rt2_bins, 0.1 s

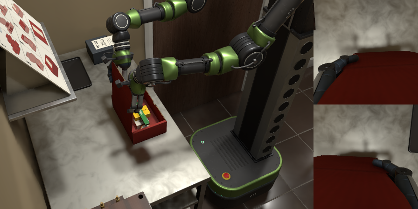R 674 -68 1046, 29 4 -96, 15 -99 1, 9, tips 0 -5 139, 12 23 146, -12 21 145. L 673 73 1045, 28 -3 -96, -13 -99 -1, 11, tips 0 6 139, 12 -24 146, -12 -22 145. Base. Camera 960 918 2013, -29 -61 -74, -90 43 0

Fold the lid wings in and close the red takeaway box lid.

0 128 128 128 128 128 128 232 128 126 129 128 130 128 128 130 128 128 128 128 128 128 128 255 128 129 128 128 127 128 128 126 129 128 128 128
